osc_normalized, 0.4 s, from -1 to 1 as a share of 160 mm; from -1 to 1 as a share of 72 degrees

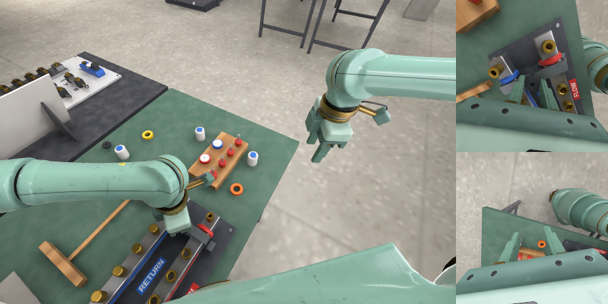R 371 -302 221, 1 0 -100, -97 26 -1, 48. L 308 54 104, 0 0 -100, -99 -12 0, 30. Base. Camera 105 -17 629, 59 -14 -79, -23 -97 0

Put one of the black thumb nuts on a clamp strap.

[0.000, 0.000, 0.000, 0.000, 0.000, 0.000, 0.13, 0.000, 0.000, 0.000, 0.000, 0.000, -0.326, 1.00, 0.000, 0.000, 0.000]
